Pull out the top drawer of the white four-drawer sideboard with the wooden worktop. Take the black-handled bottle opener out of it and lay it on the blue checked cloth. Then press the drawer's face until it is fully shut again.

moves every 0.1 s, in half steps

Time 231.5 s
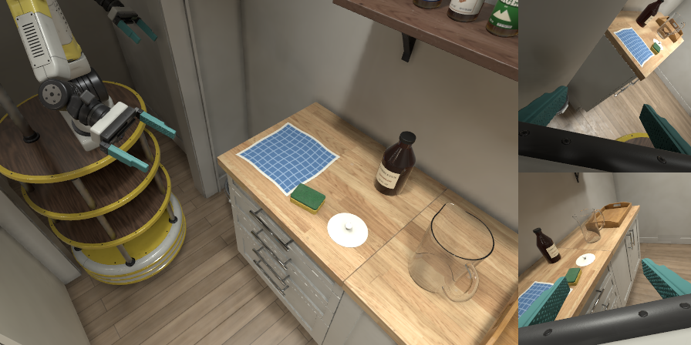C548 R439643401586537465462501407110e353562486 L387663577569557455474462411110e294563564

R498500499500500500460 L498498499
R504512499504500501460
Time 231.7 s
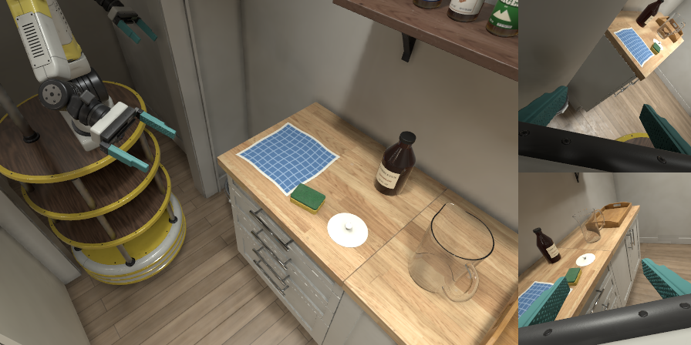C548 R439643401586537465462501407110e354562486 L387663577569557455474462411110e294563564

R514532498513500501460
R526556495523500500460
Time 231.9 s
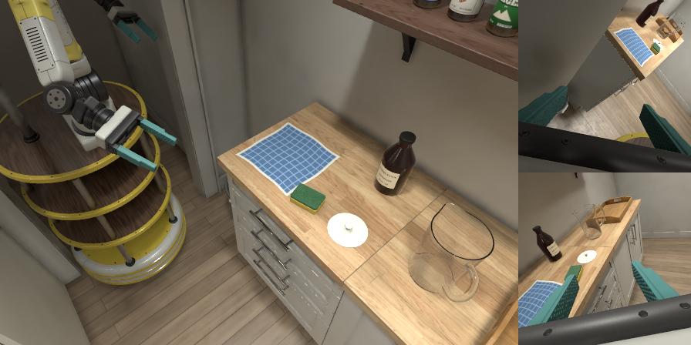C548 R442649401586540468462507408071e356562483 L387663577569557455474462411110e294563564

R536578495529500501477
R544590495533500502500
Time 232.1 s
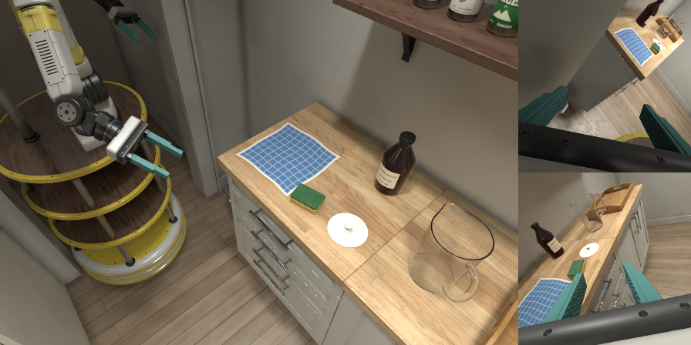C548 R447658400586544473462519409058e362564475 L387663577569557455474462411110e294563564

R545592497536498503500
R545592497536498503500 L498500501
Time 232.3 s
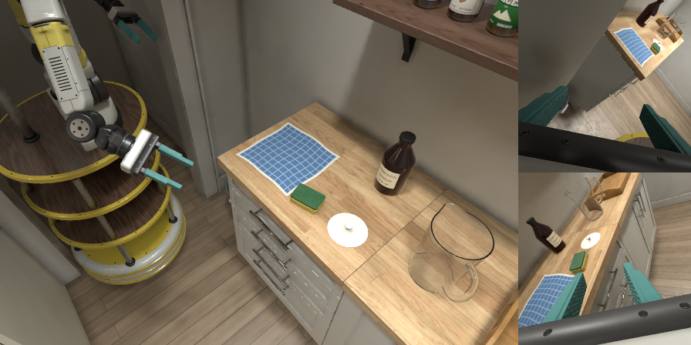C548 R451666400586547479463528411058e370567466 L387663577569557455474462411110e294563564

R545592497536500503500
R545592497538500502500
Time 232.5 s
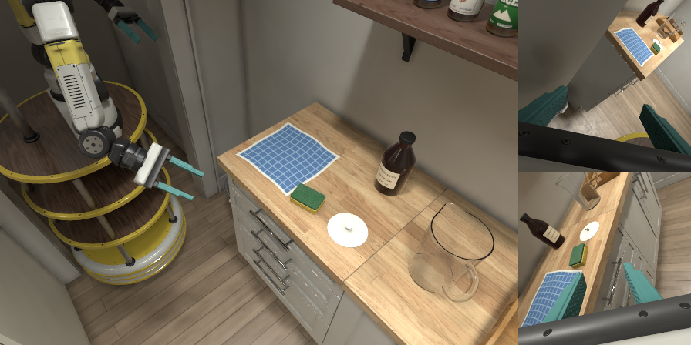C548 R456677400585551486462540416058e379572458 L387663577569557455474462411110e294563564

R543592497538500502500
R543590497535500501500e557562425
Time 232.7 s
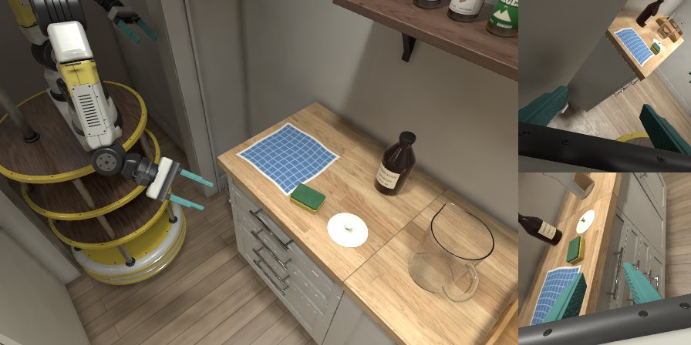C548 R463690399584554496462554425058e387578449 L387663577569557455474462411110e294563564

R543590499535500501500
R543590497536500503500
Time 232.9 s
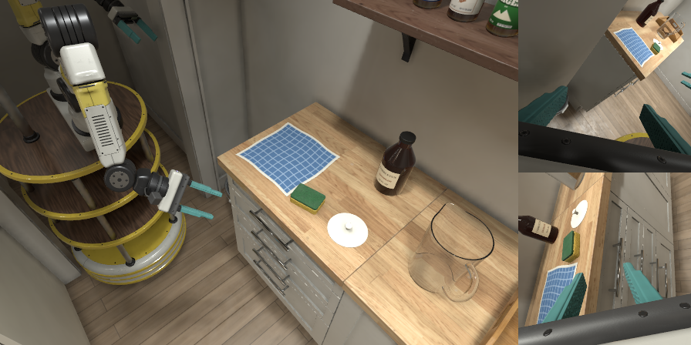C548 R468700399584554504462564433058e393586441 L387663577569557455474462411110e294563564

R543588499536498503500
R543588497535500501500
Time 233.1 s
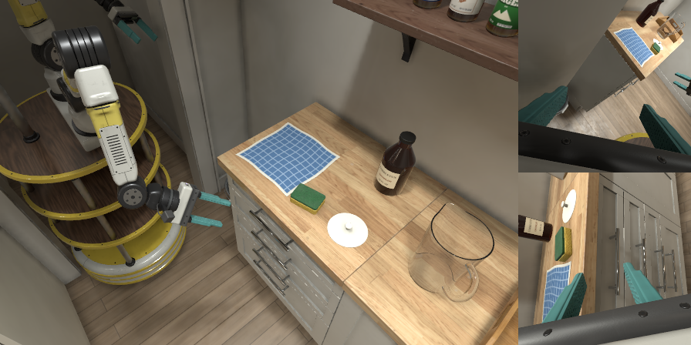C548 R472708399583555510461570440058e399596434 L387663577569557455474462411110e294563564

R545588499535500501500
R541582498533500502500
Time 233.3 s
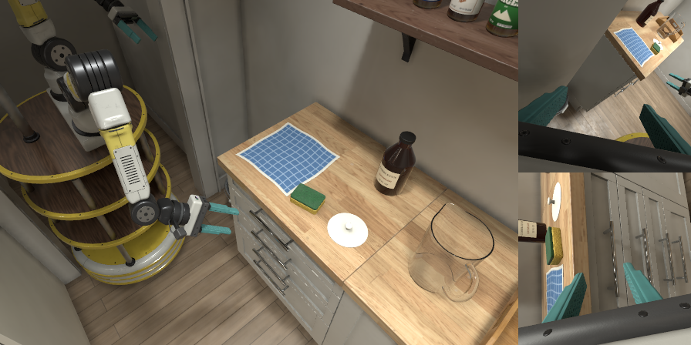C548 R479721399582553520461579453058e404606427 L387663577569557455474462411110e294563564

R536574497530500503500
R529558499523500502500
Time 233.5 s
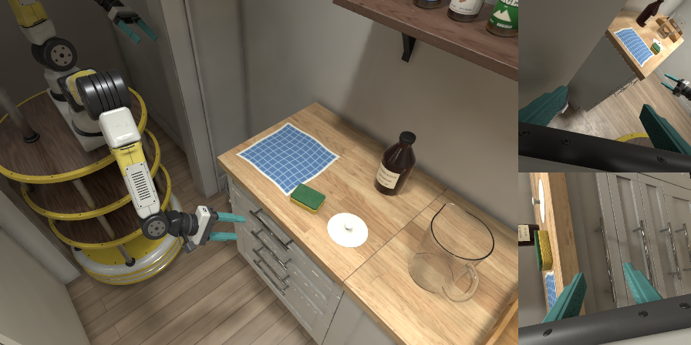C548 R482727398582552525460583460058e407617422 L387663577569557455474462411110e294563564

R518538499516500500500
R508518498508502500500
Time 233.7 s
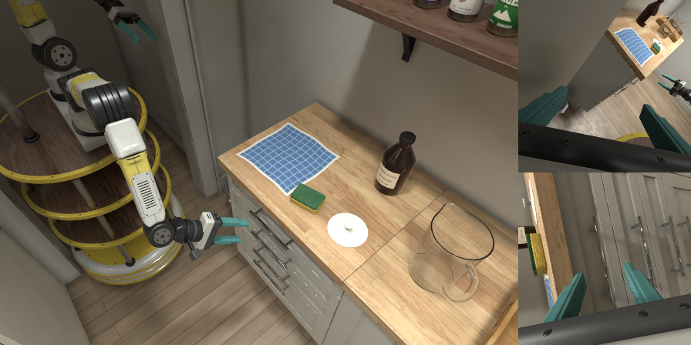C548 R484733398582550529460585467058e409623420 L387663577569557455474462411110e294563564

R502506499
R498498501500500500500
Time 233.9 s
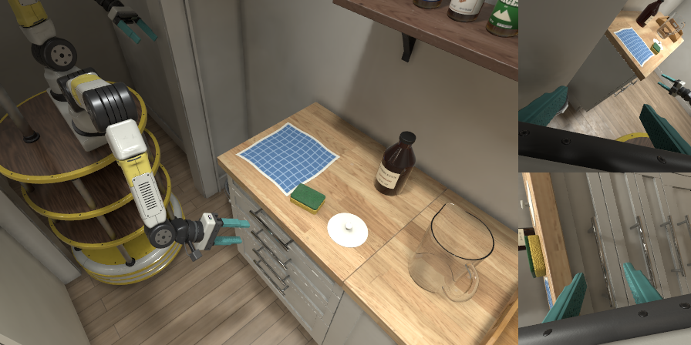C548 R485733398582550528459585467058e409624420 L387663577569557455474462411110e294563564

R498498501
R498498499500500500476
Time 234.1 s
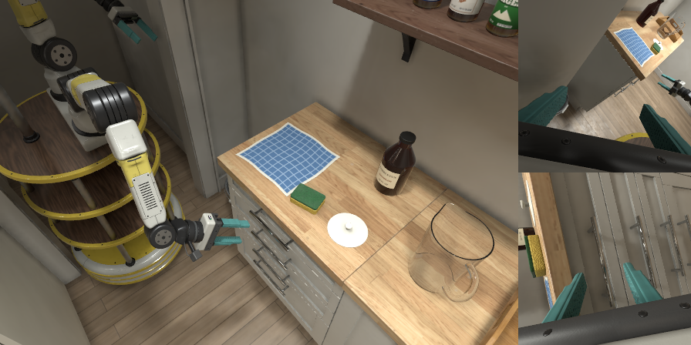C548 R485733398582550529459585467058e409624420 L387663577569557455474462411110e294563564

R507502504
R523510510
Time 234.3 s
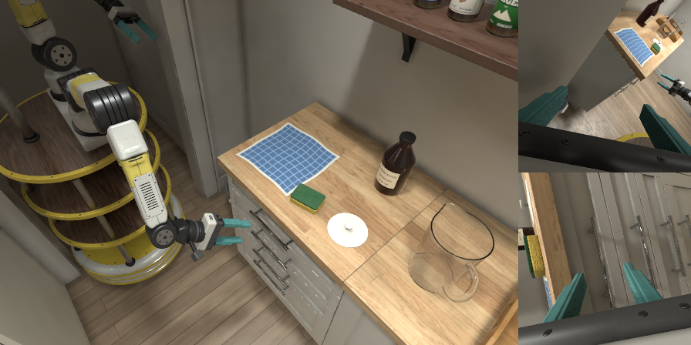C548 R486734399582550529459585467058e409624420 L387663577569557455474462411110e294563564

R542520520
R557528527498502499500
